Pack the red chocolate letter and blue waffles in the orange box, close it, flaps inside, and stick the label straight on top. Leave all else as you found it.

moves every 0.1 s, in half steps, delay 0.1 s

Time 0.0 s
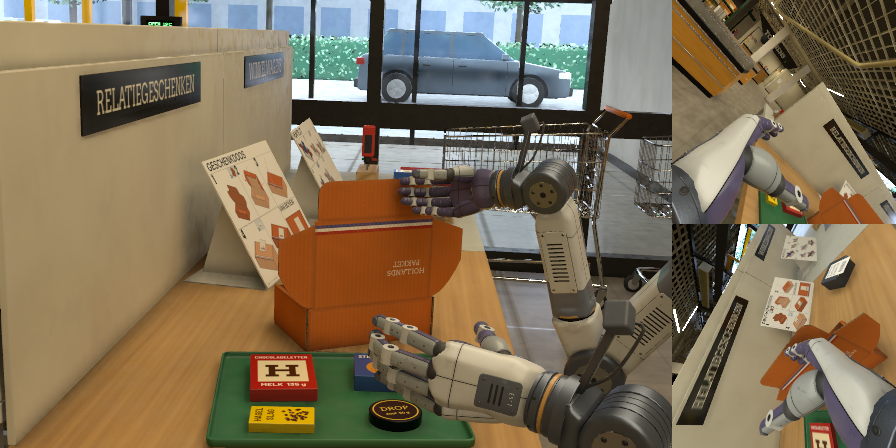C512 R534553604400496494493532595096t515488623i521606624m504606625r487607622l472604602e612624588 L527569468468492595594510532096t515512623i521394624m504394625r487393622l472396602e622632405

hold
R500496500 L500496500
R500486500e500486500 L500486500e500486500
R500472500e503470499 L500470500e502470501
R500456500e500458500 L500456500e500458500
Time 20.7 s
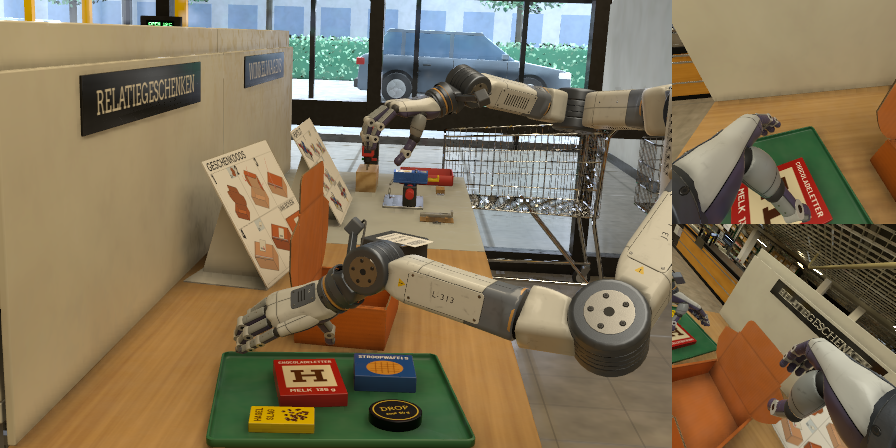C512 R530551670456588484418453468051t515514625i521580626m504580626r487580621l473583609e635532731 L485611571489583555599507510096t515521618i521385619m504385620r488384616l472387596e587581507

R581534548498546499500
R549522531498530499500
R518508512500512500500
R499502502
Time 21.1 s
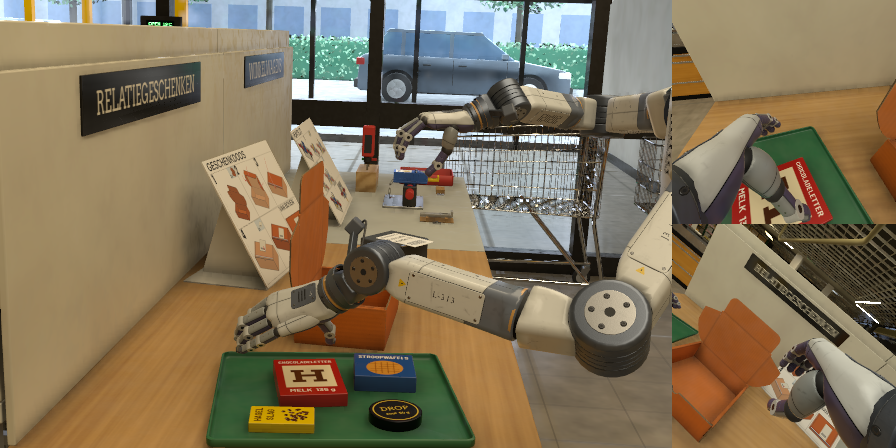C512 R543556679452588494413452491051t515514625i521580626m504580626r487580621l473583609e651536736 L485610571489583555599507510096t515521618i521385619m504385620r488384616l472387596e587581507

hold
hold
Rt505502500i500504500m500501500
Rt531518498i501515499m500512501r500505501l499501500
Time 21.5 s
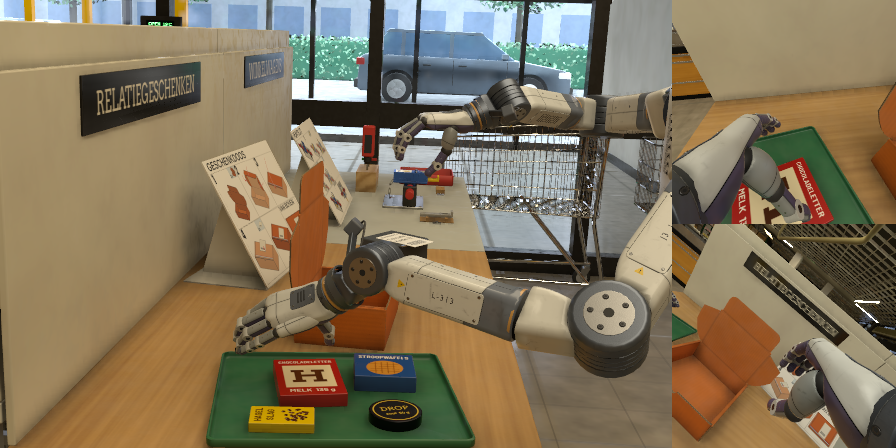C512 R543556679453588495413452491051t515514625i521580626m504580626r487580621l473583609e651536736 L485611571489583555599506510096t515521618i521385619m504385620r488384616l472387596e587581507

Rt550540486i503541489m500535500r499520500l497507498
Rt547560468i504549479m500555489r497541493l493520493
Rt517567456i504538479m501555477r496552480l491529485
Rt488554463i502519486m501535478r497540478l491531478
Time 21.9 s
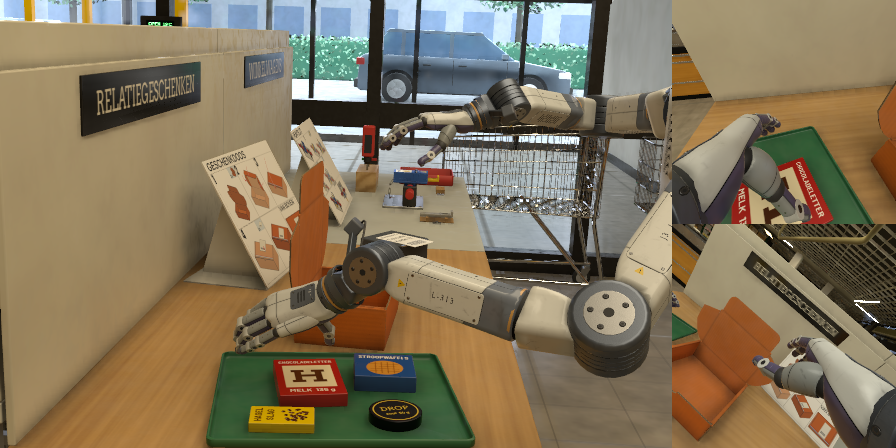C512 R543556679453588495413452491050t572563603i525627611m504628621r485613619l468597605e651536736 L485611571489583555599506510096t515521618i521385619m504385620r488384616l472387596e587581507

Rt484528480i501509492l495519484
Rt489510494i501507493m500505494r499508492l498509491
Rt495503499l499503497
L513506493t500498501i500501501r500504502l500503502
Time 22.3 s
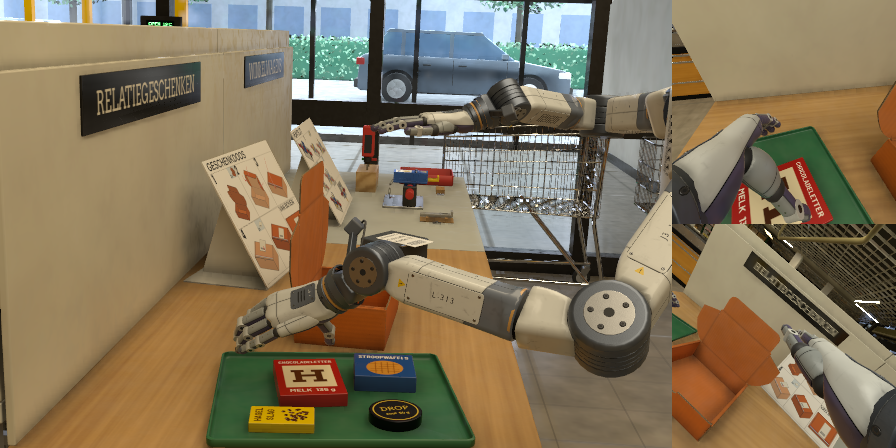C512 R543556679453588495413452491029t559602575i526641600m504652603r483643599l461621586e651536736 L485611571489583555599506510096t515521618i521385619m504385620r488384616l472387596e587581507

L538514479499496502500t500490504i500506503m500502501
L549526472497494501500t500496503i500505503m500504503r500504503l500504503
L539538478
Rt501499500 L520546488t500502499i500499500m500499500l500501501
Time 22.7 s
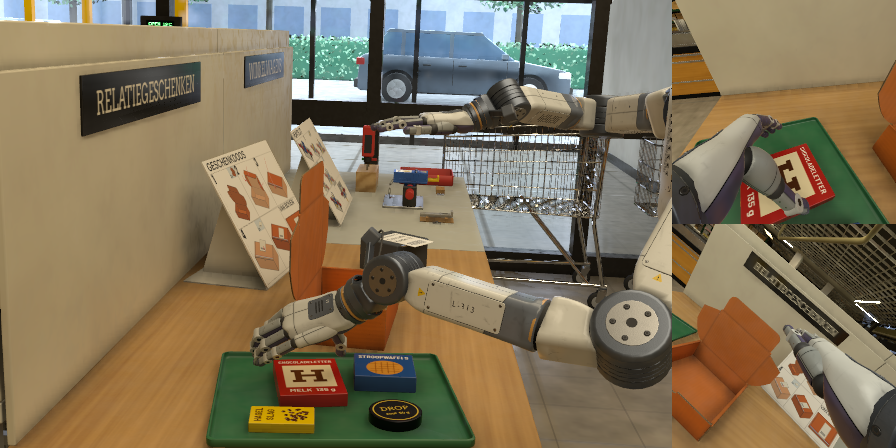C512 R543556679453588495413452491029t556604574i527644597m504653602r482645598l460623585e651536736 L491614568487584553599507512096t515515621i521389621m504387621r488388619l472390599e593583502

L506550497t500493502i500505502m500502501r500501500
Rt500499500 L502540501t500499500i500501500
Rt500501500 Lt500501500m500502501
Lt500503499
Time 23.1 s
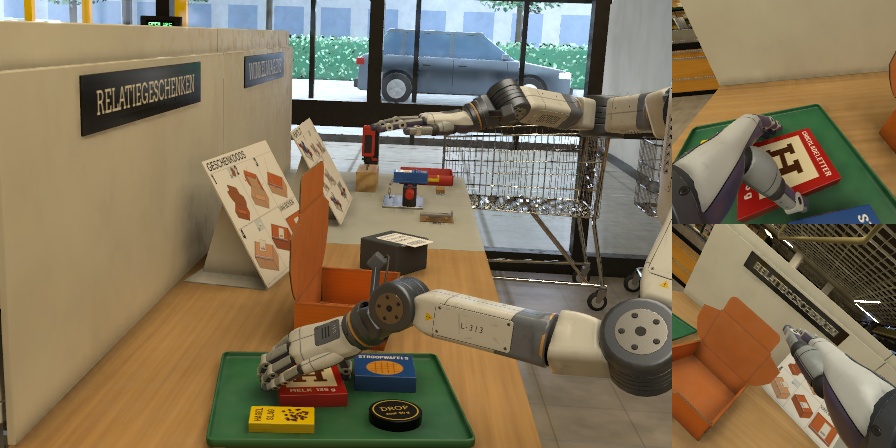C512 R543556679453588495413452491030t556603574i527644597m504653602r482645598l460623585e651536736 L494623566487584553599507513096t515514621i521392622m504390623r488389620l472391599e596585502

L499500497
Lt500490503i500509503m500512502r500512502l501512507
hold
Lt500491503i500508503l500504502
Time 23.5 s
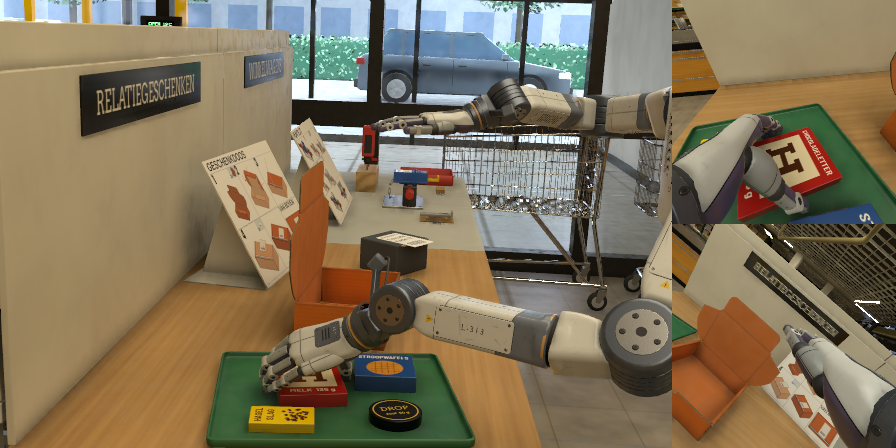C512 R543556679453588495413452491029t556604574i527644597m504653602r482645598l460623585e651536736 L493623566487584553599507513096t515513622i521395623m504396624r488396621l472397603e596585502

Lt499504498i500509501m500506500r500506500l499498499
L502502501m500501500r500505500
Lt499497501i500502501l500501501
Lt502481505i500503502m500503501r500501500l500501501
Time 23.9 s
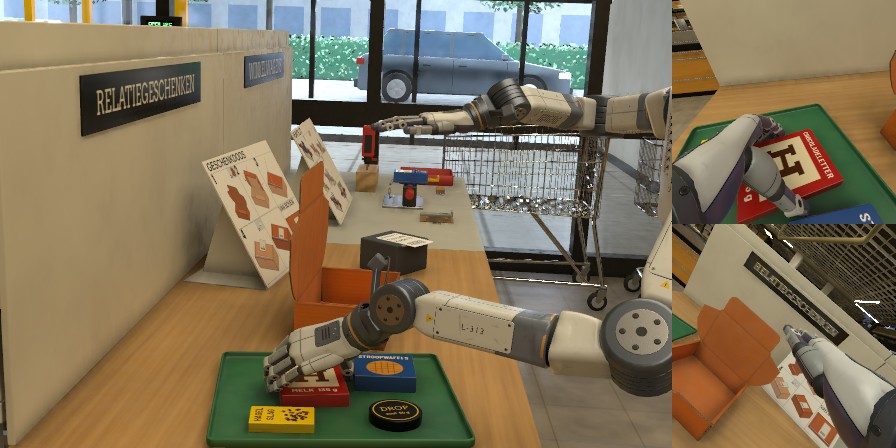C512 R543556679453588495413452491029t556604574i527644597m504653602r482645598l460623585e651536736 L493623566487584553599507513096t515517620i521404625m504402625r488404621l472396603e596585502

Lt502470506i500510502m500507501r500502501
Lt501468504i499514501m500508500r500504501
Li499518501m500514499l499502501
Lt499467504i499521500r500505501
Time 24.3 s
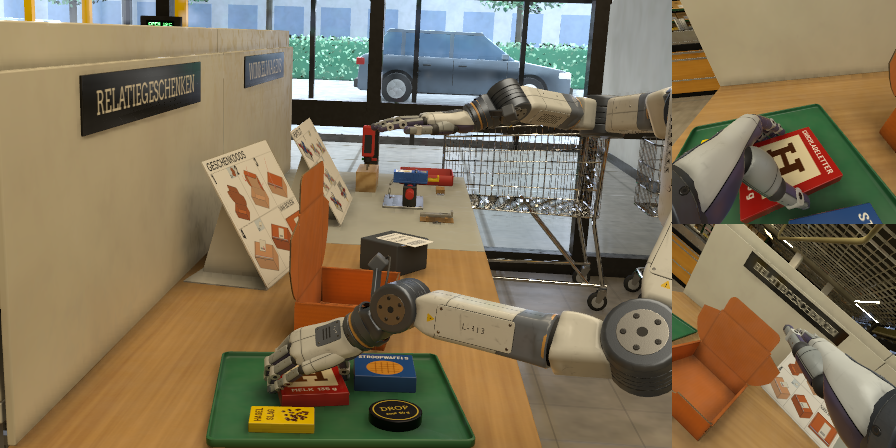C512 R543556679453588495413452491029t556604574i527644597m504653602r482645598l460623585e651536736 L494623566487584553599507513094t517511623i521402625m504402625r487403621l472397603e597585502

Ll499502501
Lt498466505i499519501r500503500l500502501
Li499516501r501503500l500502501
Li499510500m502514499
L500498500e496492498
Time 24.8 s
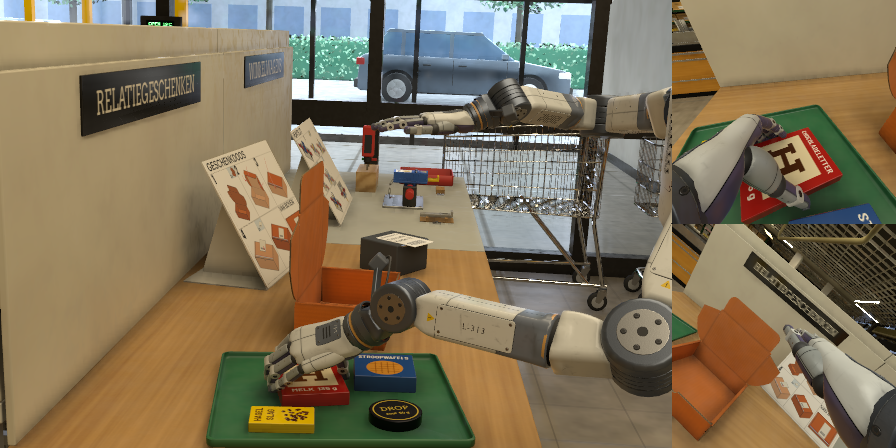C512 R543556679453588495413452491029t556604574i527644597m504653602r482645598l460623585e651536736 L494623566487583553599508512092t518512623i522408626m503402625r487403622l472399604e597585502

L501468503e493486492
L503432506t496467504i498511501r501505501e490480485
L512408516500504500500
L524408527500510500500
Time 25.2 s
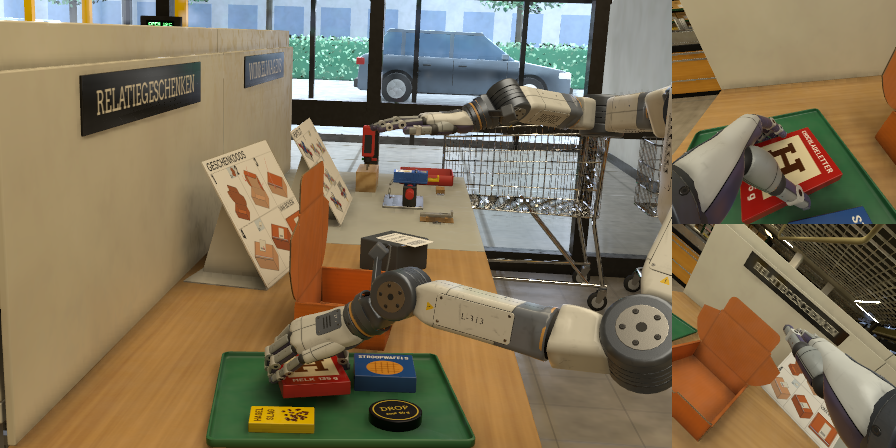C512 R543556679453588495413452491029t556604574i527644597m504653602r482645598l460623585e651535736 L494617567487584553599507513092t518512623i522408625m503402625r487402622l472399604e596583501

L538430552500520500500
L546452575500528500500t495467504r501504500
L543478593501524498500
L531488603501518498500
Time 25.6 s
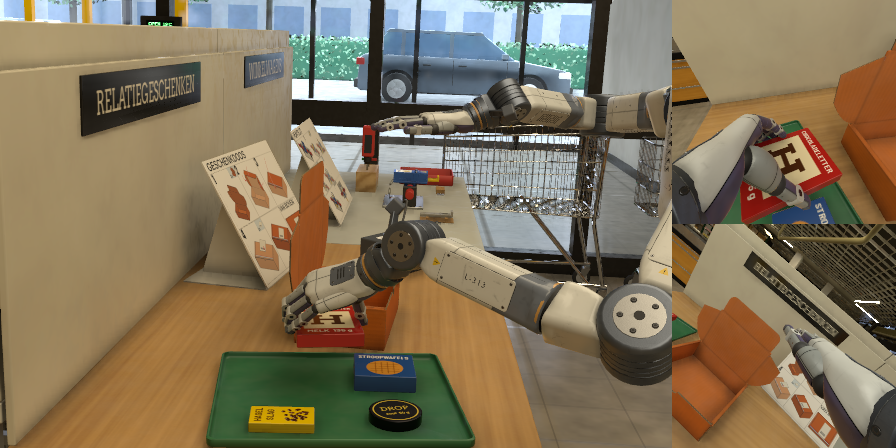C512 R543556679453588495413452491029t556604574i527644597m504653602r482645598l460623585e651535736 L500603574492584554600507503091t518511623i521408626m503402625r487403622l472399604e593580499

L525496611500512500500
L520498612500508500500t494467504l499501501
L518500611500506500500
L517500609500506500500
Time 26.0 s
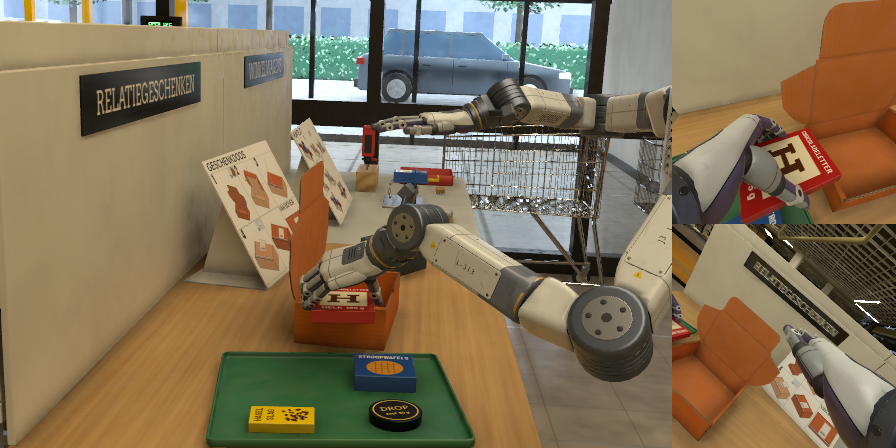C512 R543556679453588495413452491029t556604574i527644597m504653602r482645598l460623585e651535736 L507601598499584555599507491091t517511623i521408626m503402625r487402622l472399604e588584512

L516500610502506501500m503516500r502506501l499500500
L516500610500504500500
L516500610500504500500t497467504r502506501l499498499e481504583
L518500611500506500500e482500581
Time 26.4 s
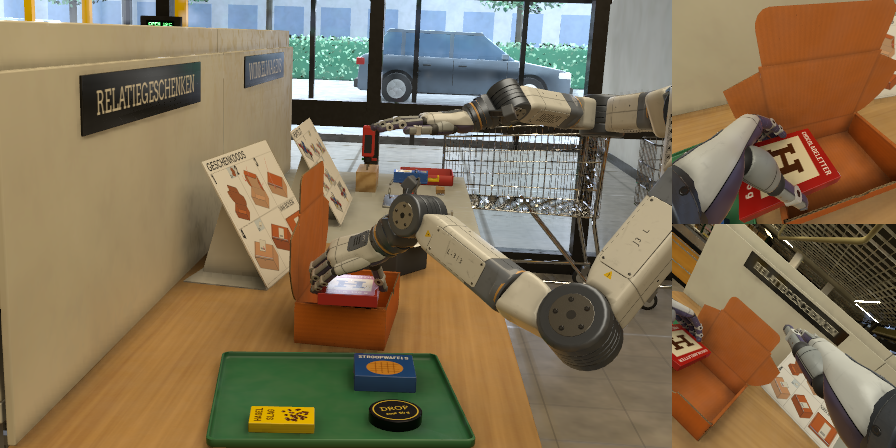C512 R543556679453588495413452491029t556604574i527644597m504653602r482645598l460623585e651535736 L511601621502584555599507487092t514511623i521408626m503401625r488401622l472397603e584588529

L517502609500506500500t499468504r501506501e485498583
L518500602500506500500t500468504l499502501e491496581
L510498566e495494552
hold
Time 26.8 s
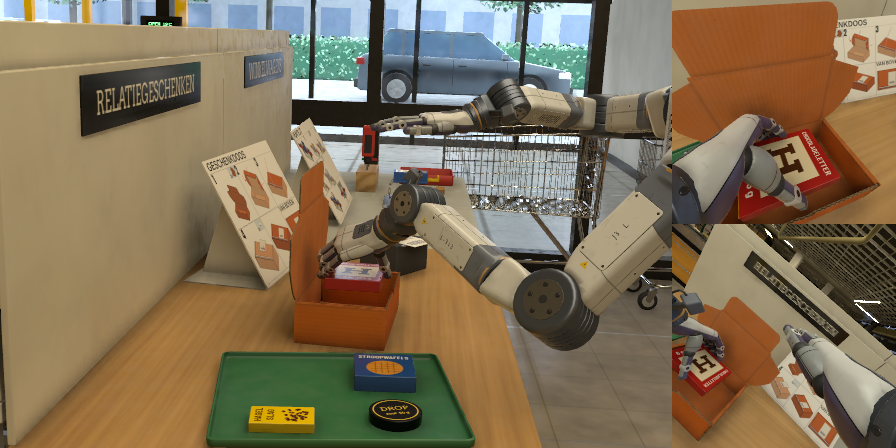C512 R543556679453588495412452491029t556604574i527644597m504653602r482645598l460623585e651536736 L515601644504584555598506483091t514511623i522408626m504401626r488401622l472396602e581587546

Li498511500m502517499r501505501l499499499
hold
hold
Lt500469504l501498499
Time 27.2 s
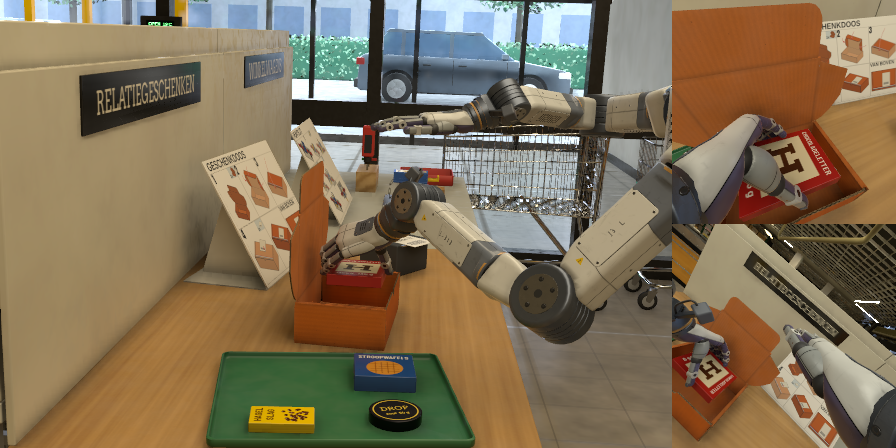C512 R543556679453588495413452491029t556604574i527644597m504653602r482645598l460623585e651535736 L515601647504584555598507482091t515510624i521408625m504400626r488401622l471396602e580587549

L499502502
L492518498
L482536495
L484554496
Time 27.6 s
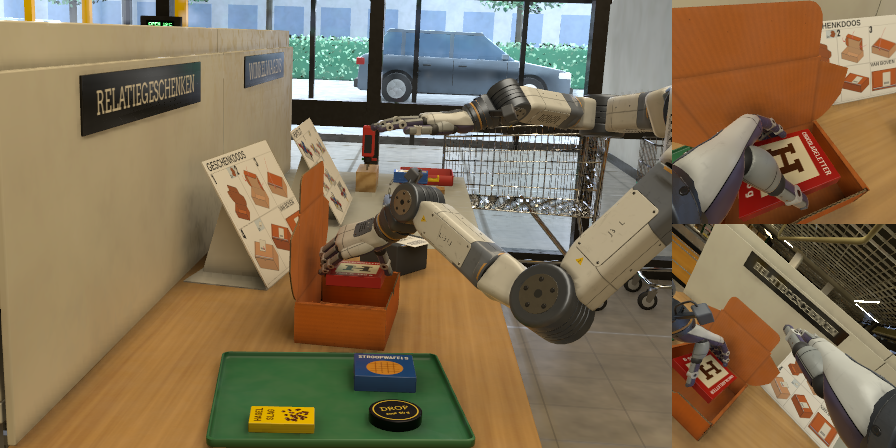C512 R543556679453588495413452491029t556604574i527644597m504653602r482645598l460623585e651535736 L515602647504584555598507482091t515511624i521408625m504401626r488401622l472394601e581587549

L491562500t501469504i497512501l500501501
L498564499
L500560500
L502548501l500502501
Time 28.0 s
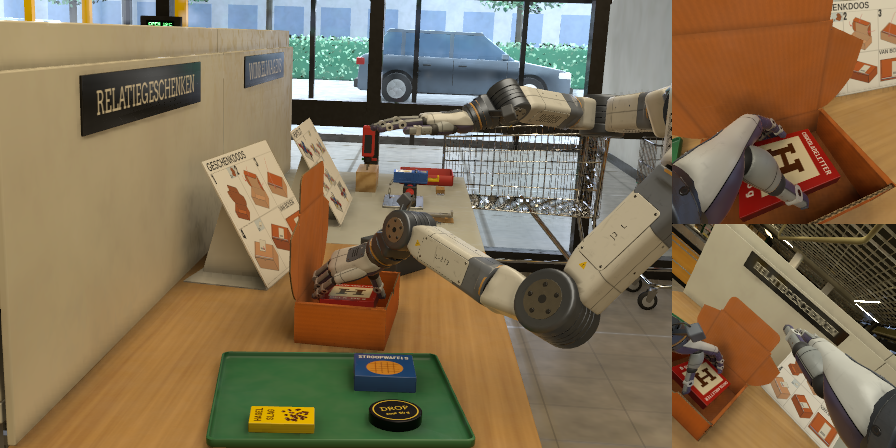C512 R543556679453588495413452491029t556604574i527644597m504653602r482645598l460623585e651535736 L512615646504584554598506482091t516510624i521408626m504401626r488401622l472394601e583589549

L502534501t500477504i498509500m502513500r500504501
L501516498t500492502i499503500m501504500r500501500l499500500
L501506498t500501499i500499500m500499500r500499500l500497498
Lt499505498i500497500m500497500r501497500l500495497
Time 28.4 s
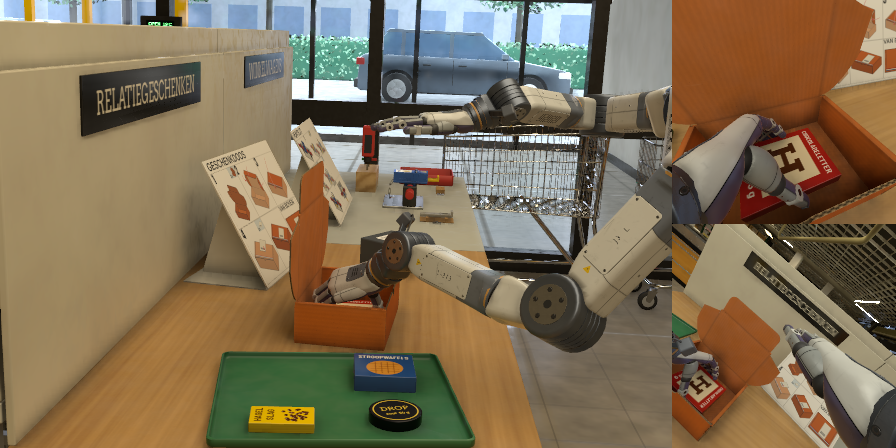C512 R543556679453588495413452491029t556604574i527644597m504653602r482645598l460623585e651535736 L512622647504583555598507482092t517511624i521407626m504400626r487401622l472396602e585590550

Lt499505497i500496501m500495500r501497500l500494496
Lt499507496i500486497m500492498r500492498l500498499
Lt499501499i500483495l500502502
Lt500498501i500485495m500497499
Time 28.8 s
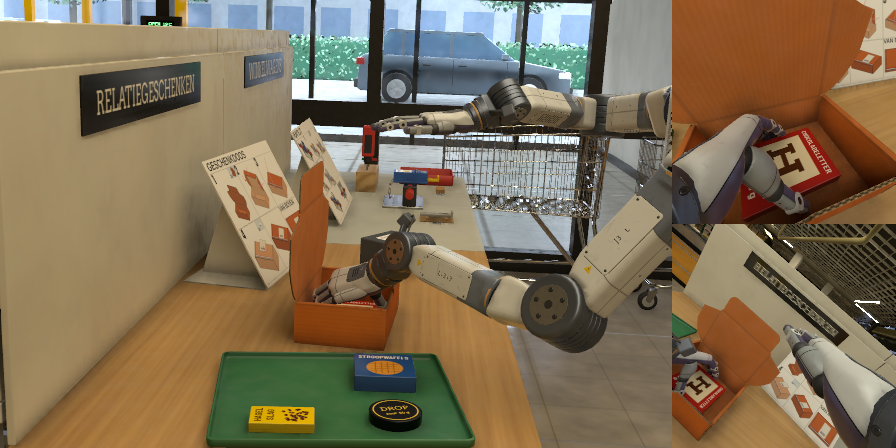C512 R543556679453588495413452491029t556604574i527644597m504653602r482645598l460623585e651535736 L512622646504584555598507482096t516516621i521401626m504394625r488396622l472390598e585591550

Lt501497502i500496499
Lt499499501i500502501
Li500504501
Li500502501
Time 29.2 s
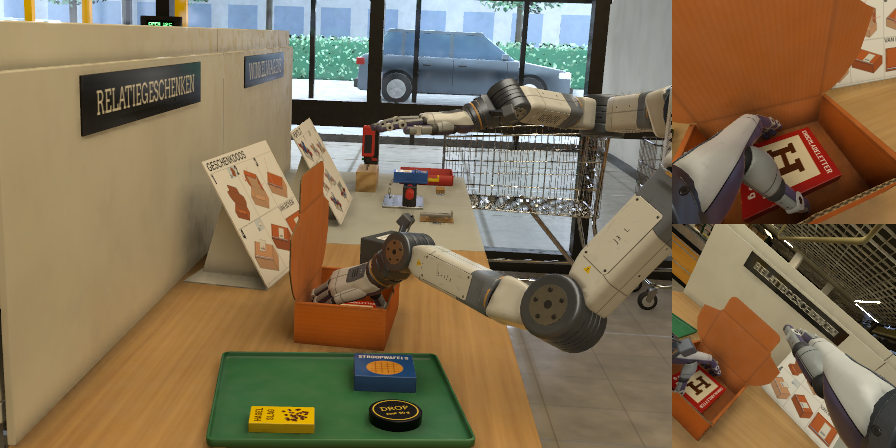C512 R543556679453588495413452491029t556604574i527644597m504653602r482645598l460623585e651535736 L512622646504584555598507482096t516515622i521389622m504391624r488391620l473394601e585591550

hold
hold
L502462501
L503424499e481486490
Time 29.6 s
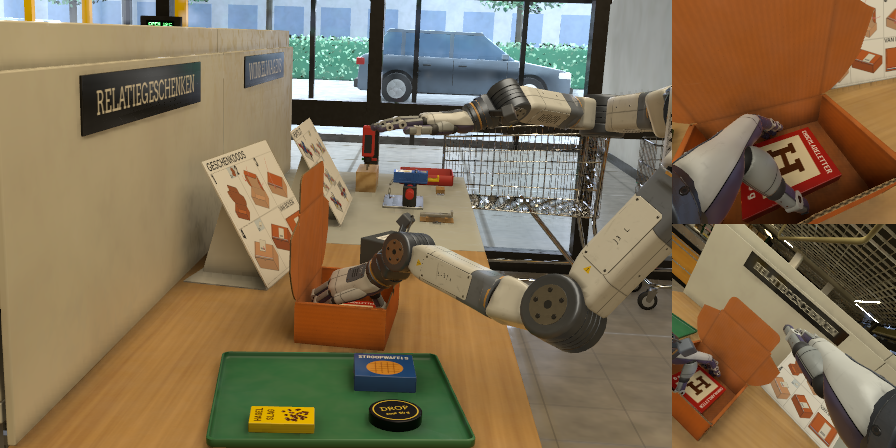C512 R543556679453588495413452491029t556604574i527644597m504653602r482645598l460623585e651535736 L512622646504584555598507482096t515515622i521391623m504391624r488391620l473394601e585590550

L505400498r500499500e476480490
L511406492e479482489
L519422469500498500500
L526444439500496500500t500501499i500499499m500499499r500499500l499498498
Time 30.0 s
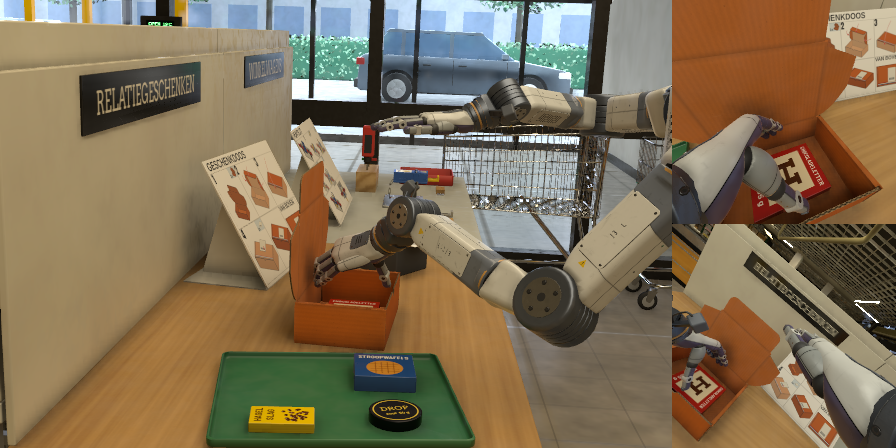C512 R543556679453588495413452491029t556604574i527644597m504653602r482645598l460623585e652535736 L514605646504584555598507482096t515515622i521391623m504391624r488390620l473394601e581587548

L524474408498496499500
L519500392498494499500t500502499i500498499m500498499r500499499
L514512385498494499500l500498499
L513514382498494499500i500499499r500499499l499496497e535500396
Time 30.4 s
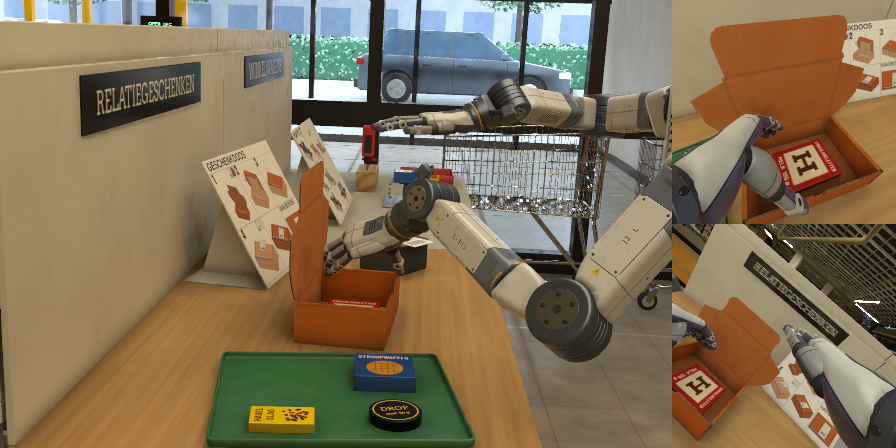C512 R543556679453588495413452491029t556604574i527644597m504653602r482645598l460623585e652535736 L518598629502584554599507486096t515516621i521390622m504390623r488389620l472395602e584589534

L512512384497494501500l500497498e537492397
L514512385497494501500t500501499i500499499m500499499r500498499l499496497e542486400
L514512388498494499500e546482405
L514512385498492499500t500502499i500498499m500498499e549474404
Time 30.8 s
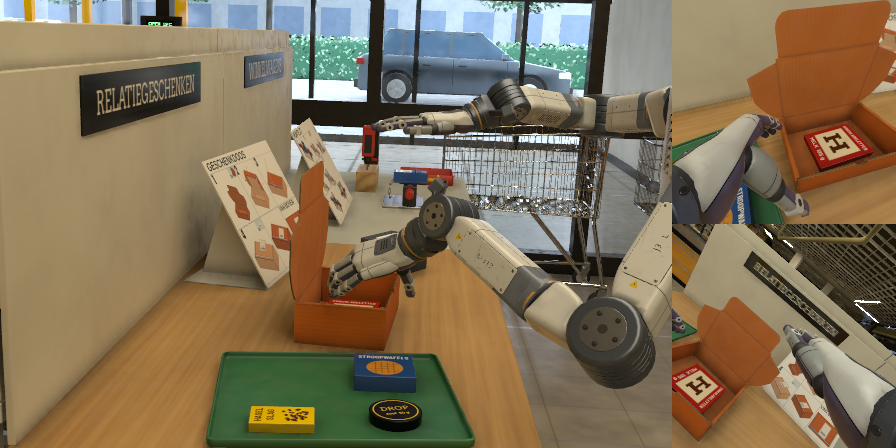C512 R543556679453588495413452491029t556604574i527644597m504653602r482645598l460623585e652535736 L520600605499585553599507491096t515517621i521389621m504389623r488388619l473393600e592588513

L513514387498492499500l500498498
L511520395498494499500
L508544425498496499500
L505560460l499498498
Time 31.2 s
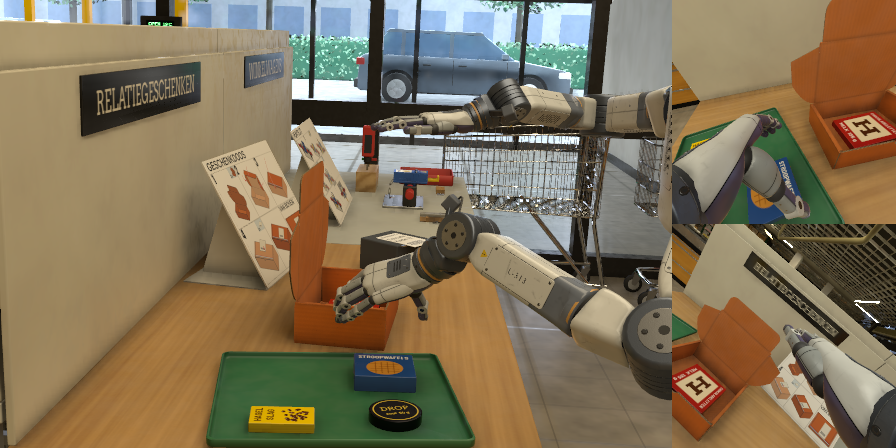C512 R543556679453588495413452491029t556604574i527644597m504653602r482645598l460623585e652535736 L523604582496585552600507496096t515518620i521388620m504387622r488387618l473393601e603582494

L501546485
L500520496
Ll499498498
hold
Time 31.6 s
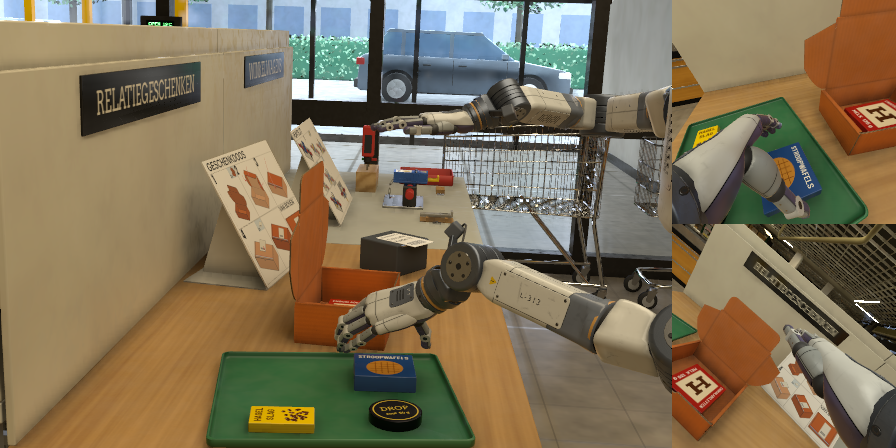C512 R543556679453588495413452491029t556604574i527644597m504653602r482645598l460623585e652535736 L523612577496586552600507497096t515518620i521388620m504387622r488387618l473394601e608582491

hold
L500522500t500497501i500501500m500501500r500502501
L503544499500498500500t500491503i500504502m500502501r500505503l499499500
L504556500t500496503i500504503m500505503
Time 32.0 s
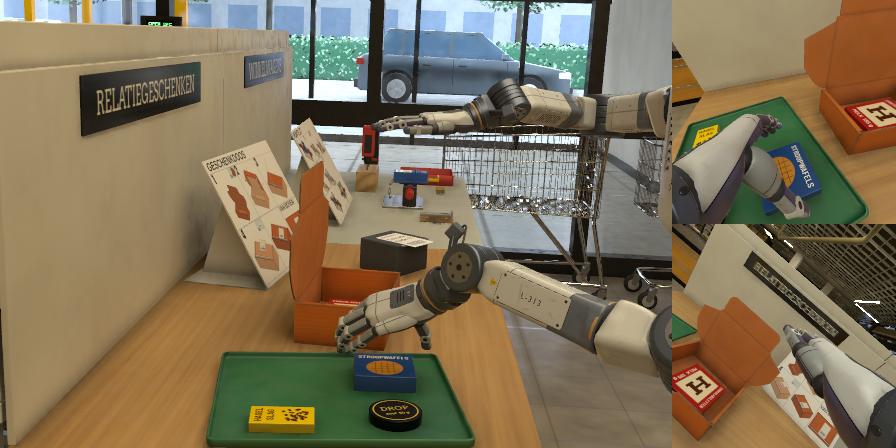C512 R543556679453588495413452491029t556604574i527644597m504653602r482645598l460623585e651535736 L523613576496586551600507497096t515518620i521388620m504387622r488387618l473395602e608582491

L503550499
L501532498500498500500t500496501i500503501m500502501
Lt501500500
Lt500501499
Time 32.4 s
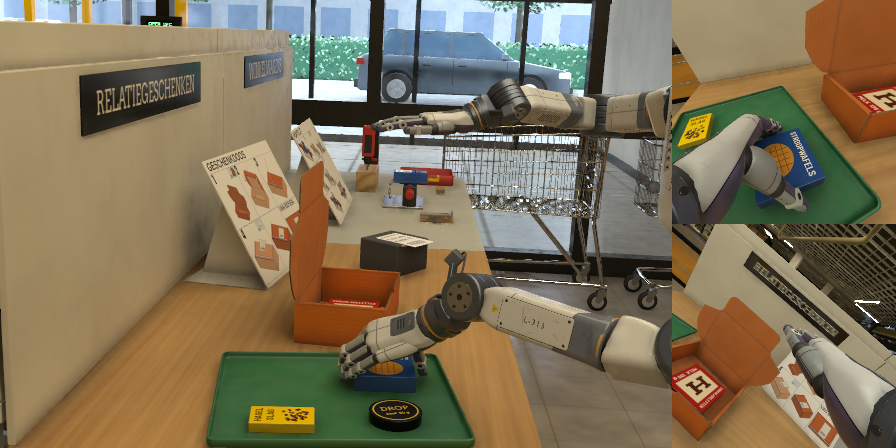C512 R543556679453588495413452491029t556604574i527644597m504653602r482645598l460623585e651535736 L524623576495586551600507498096t515512623i521392623m504392624r488392621l472393601e611585493

L502502501500500500500t500498501i500504502m500506501r500506501
Lt500490502i500509502m500512501r500512501
Li500510502r500513500
Lt500496500i500504500m500512500r500511500
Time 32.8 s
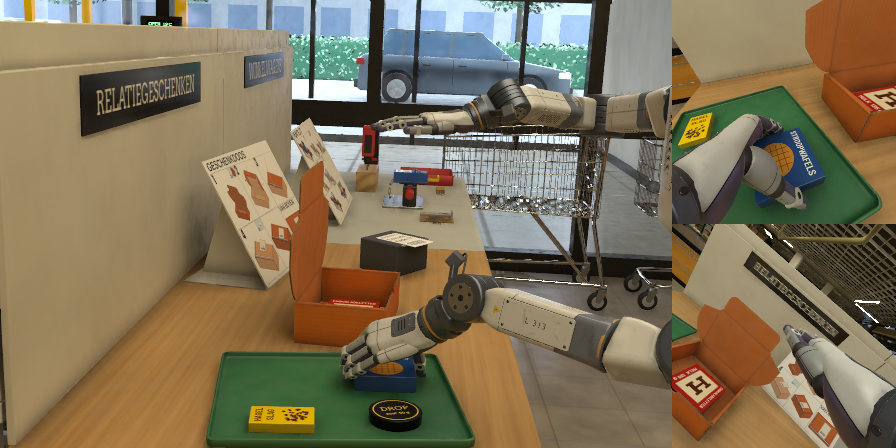C512 R543556679453588495413452491029t556604574i527644597m504653602r482645598l460623585e651535736 L524623576495586551600507498096t515509624i521397625m504398625r488398622l472393600e611586493

Lt500495502i500504502m500501501r500501500l500502501
Lt500481504i500508503m500501501r500502501
Lt500469504i500513503m500503501r500503501
Lt500471503i499515502m501505500r500503500l500499500
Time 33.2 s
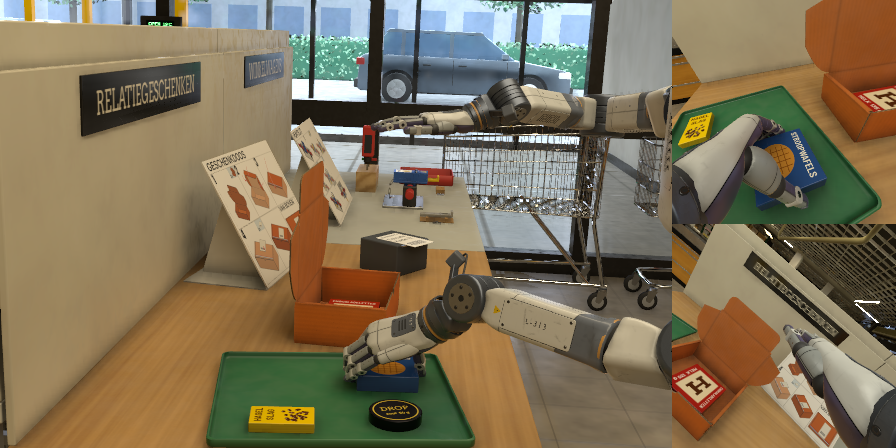C512 R543556679453588495413452491029t556604574i527644597m504653602r482645598l460623585e651535736 L524623576495586551600507498094t516509624i521400626m504401626r488402622l472395601e612586493

Lt499470503i499519501m501510500
Lt499472503r500504501l500501501
Lr500505501l500504502
Lt498472503
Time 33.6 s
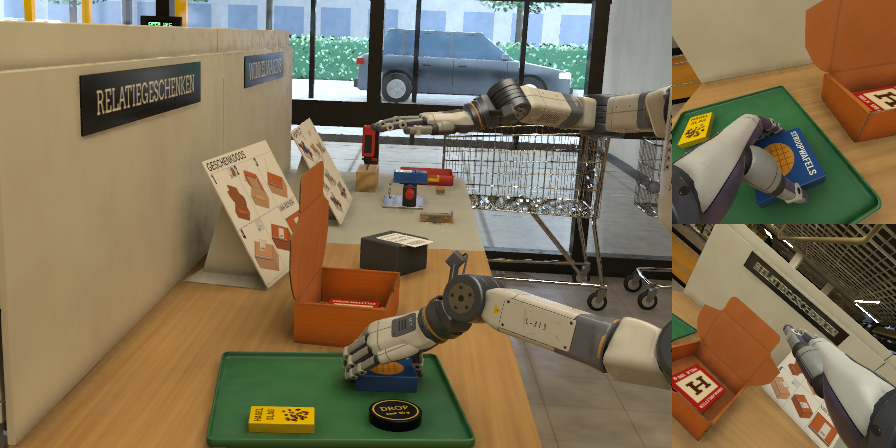C512 R543556679453588495413452491029t556604574i527644597m504653602r482645598l460623585e651535736 L524623576495586551600507498090t516506625i521401625m504401625r488401621l472393600e612586493

hold
Ll500499500
L498484508
L495454522
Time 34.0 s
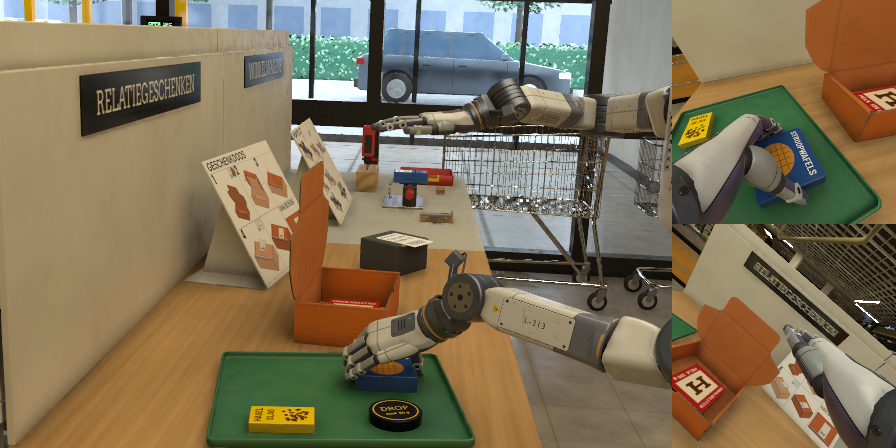C512 R543556679453588495413452491029t556604574i527644597m504653602r482645598l460623585e651535736 L524623576495586551600506498091t516507625i521401625m504401625r488402622l472394601e611586493

L495430536i500517502m500509500r500504501l501503502
L494422542
L493428555500504500500
L489440571500508500500
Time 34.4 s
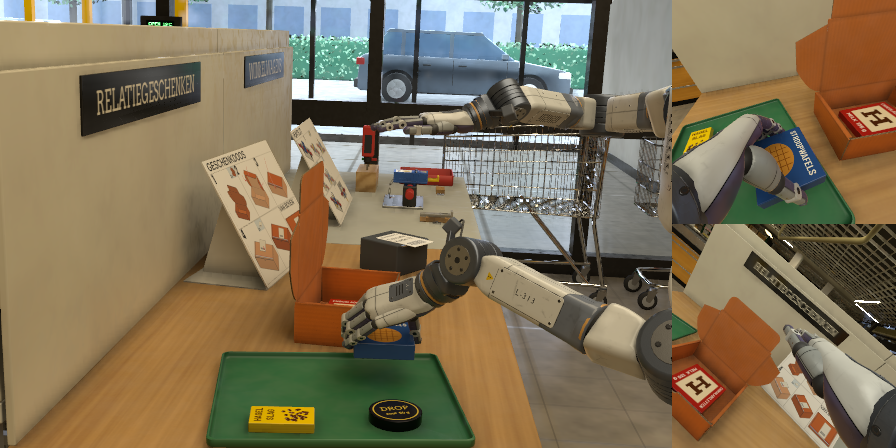C512 R543556679453588495413452491029t556604574i527644597m504653602r482645598l460623585e651535736 L523610584495586551600507498091t515507625i521401625m504401625r488402622l473395602e606586496

L488456586500510500500r500503500l499502501e440506561
L486472594500512500500
L485484601500510500500
L487490602500508500500l500498499
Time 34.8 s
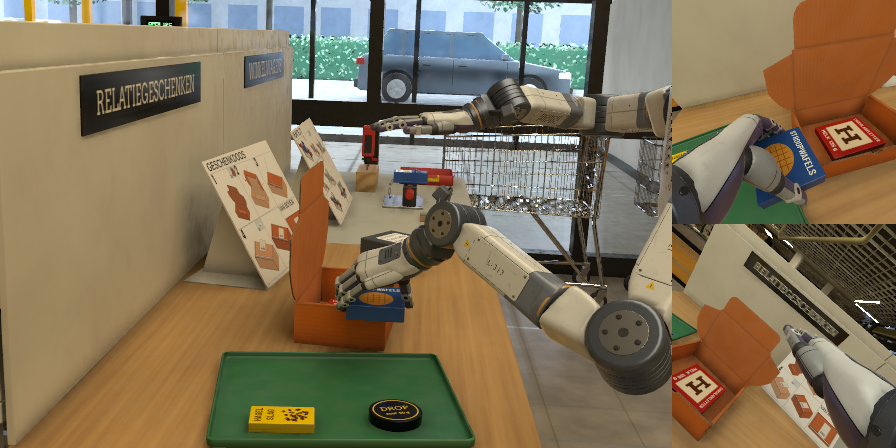C512 R543556679453588495413452491029t556604574i527644597m504653602r482645598l460623585e651535736 L521602599499586551599507492091t515507625i521401625m504401625r487401622l472396602e595588509

L488494604502508501500
L487498602
L486500603500504500500r501504501l499503502
L487502602499504502500
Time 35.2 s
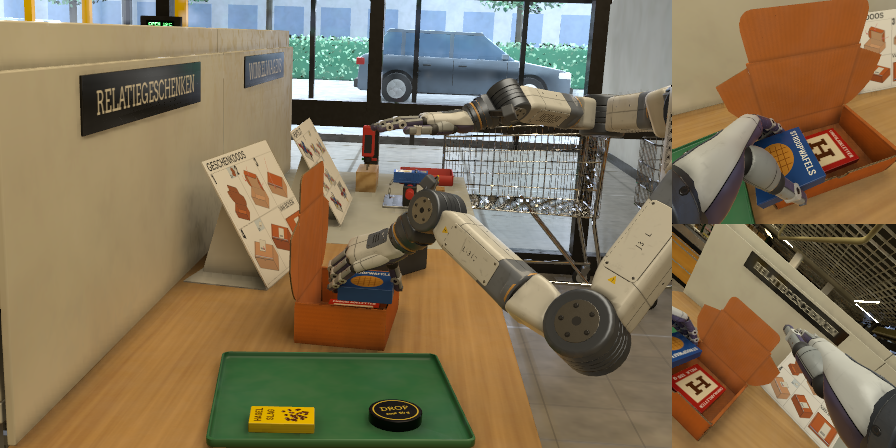C512 R543556679453588495413452491029t556604574i527644597m504653602r482645598l460623585e651535736 L518601621501586552599507486091t515507625i521401625m504401625r487401622l472394601e587590527

L487502602499504502500
L487502602500504500500e464476576
L489498580502504501500r500503500l500501501e462468550
L494498537e478480520
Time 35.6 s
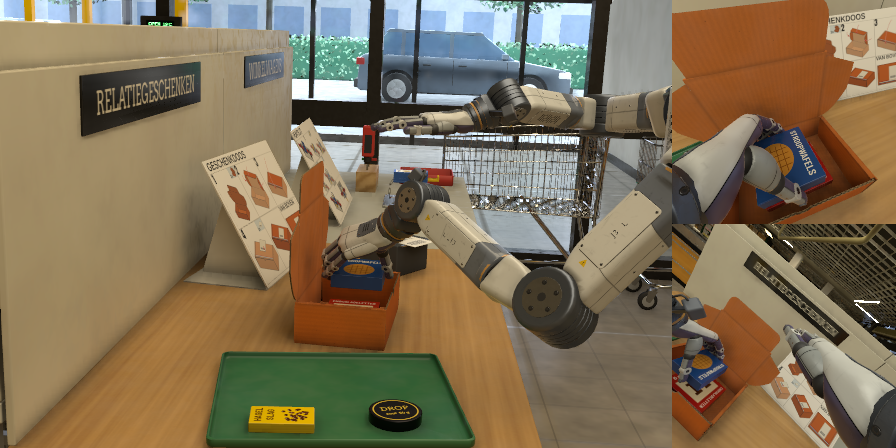C512 R543556679453588495413452491029t556604574i527644597m504653602r482645598l460623585e651535736 L515602645503586551598507482091t515507625i521401625m504401625r488401622l472396602e581587545

L498500508e494494503
hold
hold
hold
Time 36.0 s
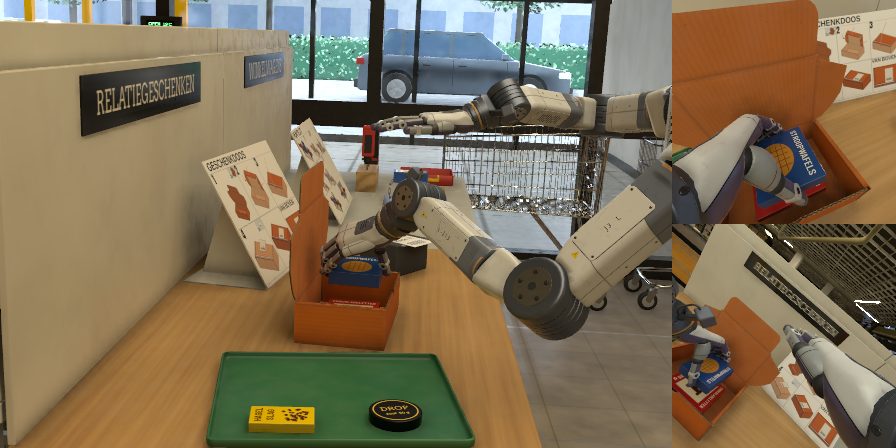C512 R543556678453588495413452491029t556604574i527644597m504653602r482645598l460623585e651535736 L515601647503586552598507482091t515507625i521401625m504401625r488401622l472396602e578585548

hold
L490520497
L482542495
L486562497
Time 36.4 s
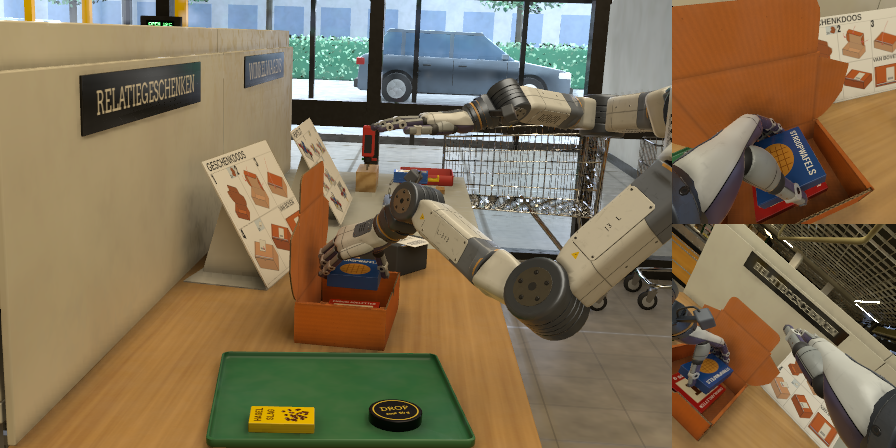C512 R543556679453588495413452491029t556604574i527644597m504653602r482645598l460623585e651535736 L514604647503586552598507482091t515507625i521401625m504401625r488401622l472396602e578585548

L494566499
L500556500
L500538500t500479503i500513502m500507500
L500518500t500493502i500504501m500502500r500501500
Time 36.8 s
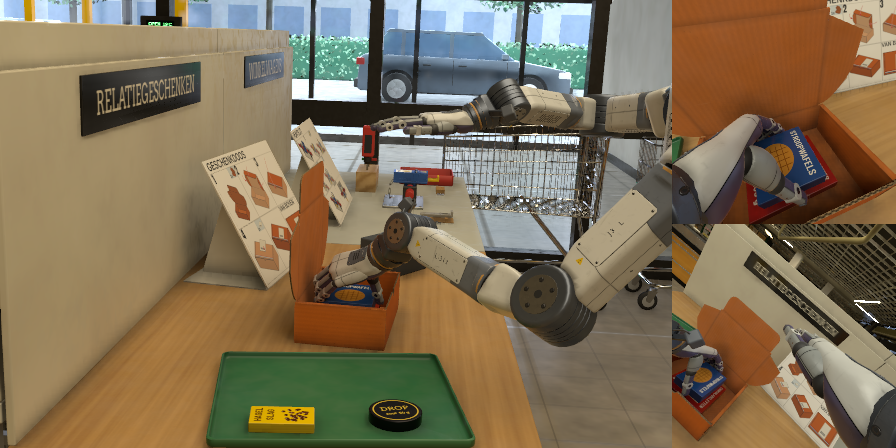C512 R543556679453588495413452491029t556604574i527644597m504653602r482645598l460623585e651535736 L512616647503585552598507482091t515507625i521401625m504401625r488401622l472396602e581587548

Lt500501500i500499500m500499500r500499500l500499500
L500504500t499502499i500497500m500497500r500496500l499497498
Lt499503499i500499500m500495500l500497498
Lt499503499i500497500m500493500r500494500l500497498
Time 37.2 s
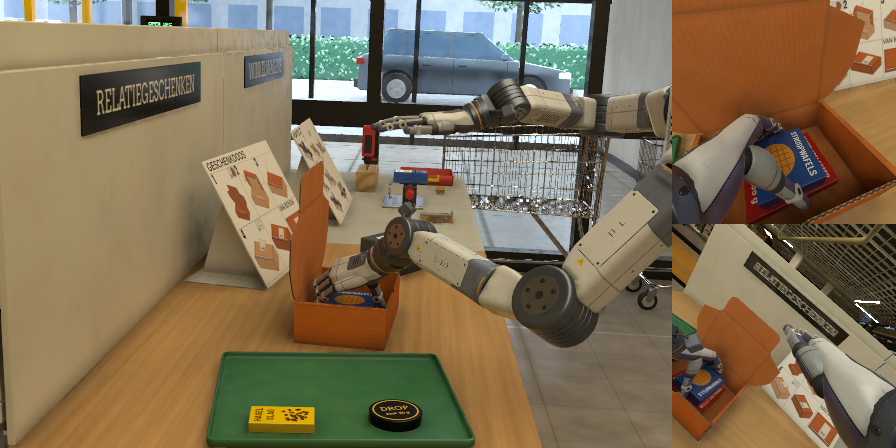C512 R543556679453588495413452491029t556604574i527644597m504653602r482645598l460623585e651535736 L512618647503586552598507482096t516511623i521397625m504399625r488399622l472394601e581588549

Lt498503499i500496499m500496500l500498498
Lt499501500i500497499l499500500
Lt500499500l499503502
hold
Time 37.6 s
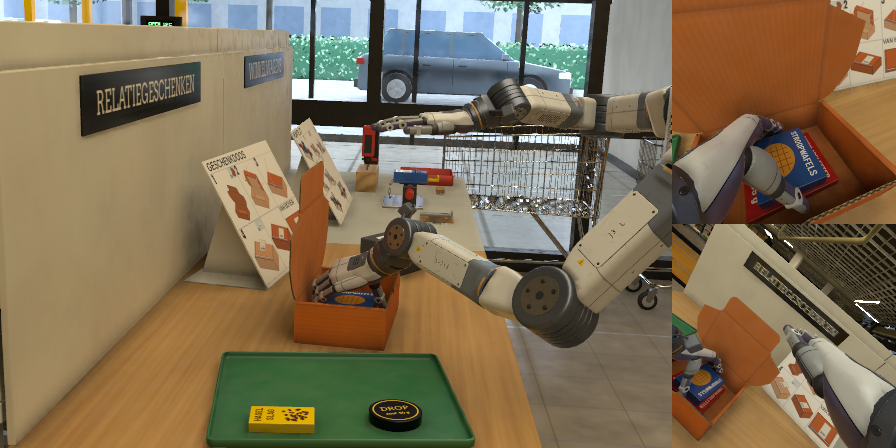C512 R543556679453588495413452491029t556604574i527644597m504653602r482645598l460623585e651535736 L512618647503586552598507482096t515513623i521394624m504394625r488394622l472392600e582588549

Ll500503502
hold
Ll500502501
hold
R493502492 L503480499l501502501
R480502478500502500500 L503448499l500501501
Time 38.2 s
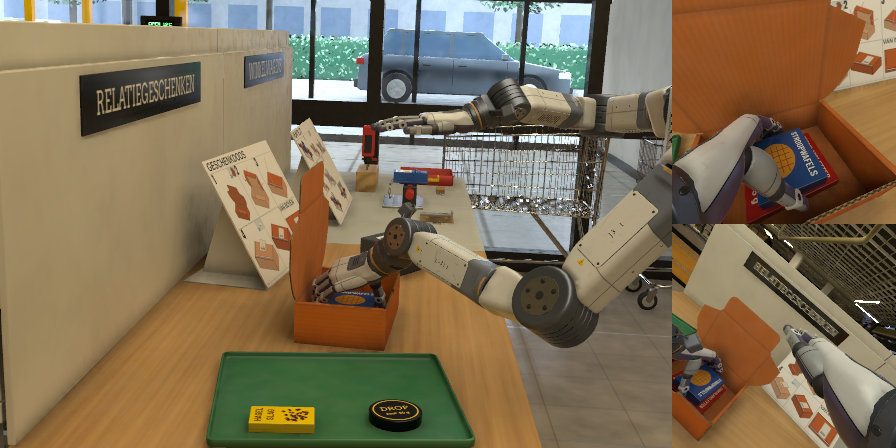C512 R543556679453588495413452491029t556604574i527644597m504653602r482645598l460623585e651535736 L512618647503586552598507482096t515512623i521394624m504394625r488394622l472396602e582588549

R468504467 L508418498l501501501e478480491
R464504465500502500500 L515408492498500499500l500499500
R463504462500502500500 L519420469493502501500
R465504463500504500500e447506481 L511448436485504503500
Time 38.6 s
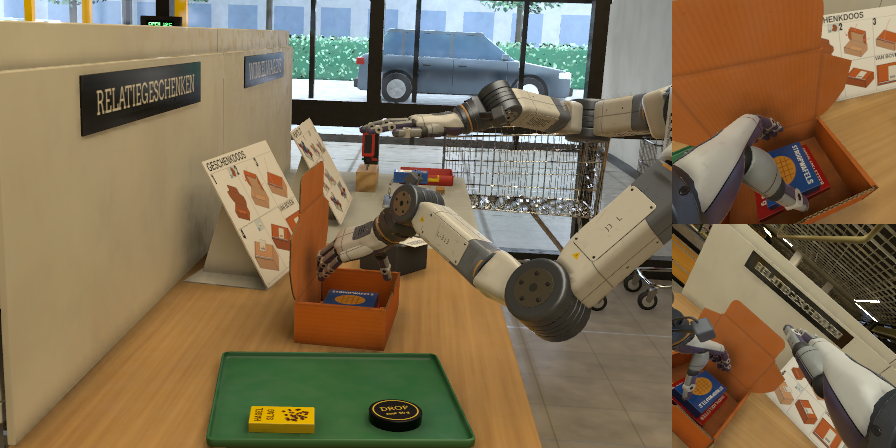C512 R536557672453588495412453492029t556604574i527644597m504653602r482645598l460623585e643538733 L515601645503586551598507482096t515512623i521394624m504394625r488394622l473397603e578585547

R465504463e449504480 L501472408479508505500
R464504465e451508476 L494484397477508506500
R463504462500502500500 L491488393475508505500
R465504463500504500500 L492490396475508505500
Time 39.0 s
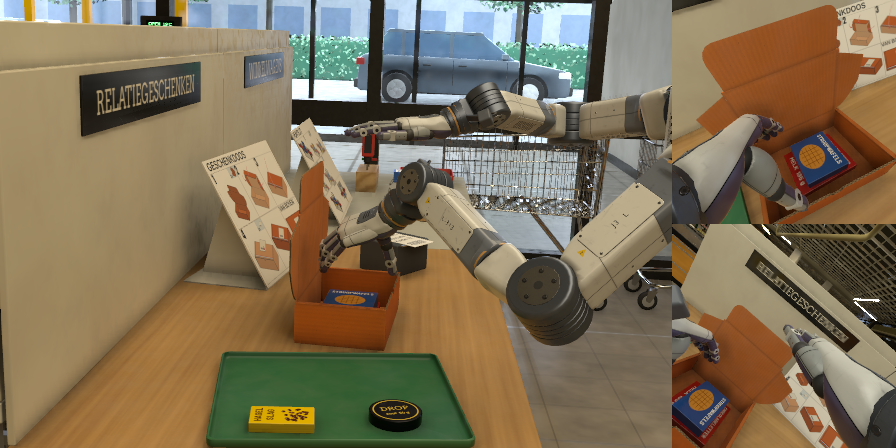C512 R529558665453588496412453493029t556604574i527644597m504653602r482645598l460623585e632540728 L515596626501593538597508477096t515512623i521394624m504394625r488394622l473397603e575581534

R464504465 L492488396477510506500
R466504466500502500500 L493490399477510506500
R465504463500502500500 L494490397475508505500
R465504463500502500500 L494490397475508505500e505462426
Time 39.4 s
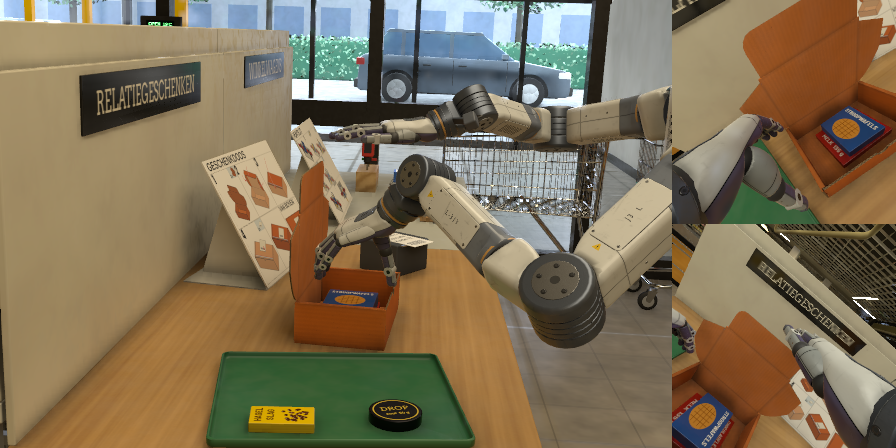C512 R521559658453588497412453495029t556604574i527644597m504653602r482645598l460623585e622542722 L513594604499598521595508469096t515512623i521394624m504394625r488394622l473397603e575576519

R464504465502502501500 L494490397477508506500e510460426
R466504466502504501500 L493490399477508506500e514460431
R473502470 L495492420482506504500
L497496458490502502500
